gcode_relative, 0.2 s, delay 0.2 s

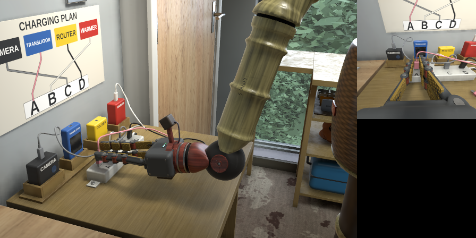R 726 378 62, 99 -9 -15, -9 -100 1, 15. Base. Camera 378 1036 457, 24 -89 -39, -96 -26 1

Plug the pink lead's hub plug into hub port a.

G91 G1 X-1.6 Y1.1 Z-4.8 A-3.1 B-2.3 C0.1 S0.0
